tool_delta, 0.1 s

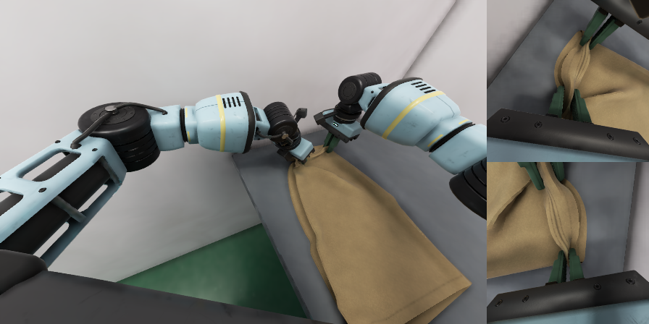R 300 392 421, 1 100 0, -44 0 90, 8. L 189 392 369, 52 83 22, 58 -15 -80, 16. Base. Head 8 48. Camera 1231, 0 74 67, 100 0 0

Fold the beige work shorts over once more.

R499500505500500500498 L496501506500499500492 B500500500 E500500
